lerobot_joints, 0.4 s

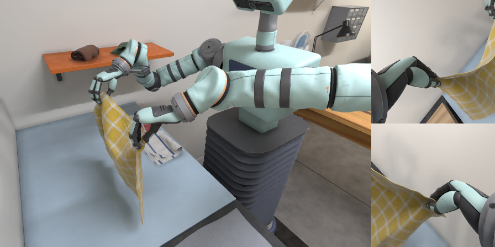R joints 53 41 -15 114 63 -96 63, 584 -161 1090, 39 17 -90, 89 19 42, 0, tips 13 36 103, 17 47 104, 4 47 104. L joints 113 71 -97 112 66 -44 86, 584 125 1112, 33 -20 -92, -88 28 -37, 0, tips 12 -33 106, 17 -42 105, 4 -40 106. Torso joints 235. Base. Camera 731 502 1414, -49 -69 -53, -82 57 3
{"right_j1.pos": 53.1, "right_j2.pos": 40.5, "right_j3.pos": -14.6, "right_j4.pos": 114.3, "right_j5.pos": 63.4, "right_j6.pos": -95.9, "right_j7.pos": 63.2, "right_grip.pos": 0, "right_thumb_x.pos": 13.1, "right_thumb_y.pos": 36.2, "right_thumb_z.pos": 102.6, "right_index_x.pos": 17.1, "right_index_y.pos": 47.1, "right_index_z.pos": 104.4, "right_middle_x.pos": 3.7, "right_middle_y.pos": 46.8, "right_middle_z.pos": 103.5, "left_j1.pos": 113.3, "left_j2.pos": 71.2, "left_j3.pos": -96.6, "left_j4.pos": 111.6, "left_j5.pos": 66.3, "left_j6.pos": -44.2, "left_j7.pos": 85.9, "left_grip.pos": 0, "left_thumb_x.pos": 11.9, "left_thumb_y.pos": -33.2, "left_thumb_z.pos": 105.7, "left_index_x.pos": 16.7, "left_index_y.pos": -41.7, "left_index_z.pos": 105.3, "left_middle_x.pos": 3.7, "left_middle_y.pos": -39.5, "left_middle_z.pos": 105.9, "t1.pos": 235.0, "forward.pos": 0.0, "left.pos": 0.0, "turn_left.pos": 0.0}

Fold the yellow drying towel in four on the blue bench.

{"right_j1.pos": 53.1, "right_j2.pos": 40.5, "right_j3.pos": -14.5, "right_j4.pos": 114.3, "right_j5.pos": 63.4, "right_j6.pos": -95.9, "right_j7.pos": 63.2, "right_grip.pos": 0, "right_thumb_x.pos": 13.7, "right_thumb_y.pos": 42.0, "right_thumb_z.pos": 100.5, "right_index_x.pos": 17.6, "right_index_y.pos": 42.1, "right_index_z.pos": 102.1, "right_middle_x.pos": 3.7, "right_middle_y.pos": 45.6, "right_middle_z.pos": 103.0, "left_j1.pos": 113.4, "left_j2.pos": 71.2, "left_j3.pos": -96.6, "left_j4.pos": 111.6, "left_j5.pos": 66.3, "left_j6.pos": -44.3, "left_j7.pos": 85.9, "left_grip.pos": 0, "left_thumb_x.pos": 13.6, "left_thumb_y.pos": -49.3, "left_thumb_z.pos": 100.1, "left_index_x.pos": 16.4, "left_index_y.pos": -32.2, "left_index_z.pos": 101.5, "left_middle_x.pos": 4.1, "left_middle_y.pos": -34.7, "left_middle_z.pos": 102.9, "t1.pos": 235.0, "forward.pos": 0.0, "left.pos": 0.1, "turn_left.pos": 0.0}
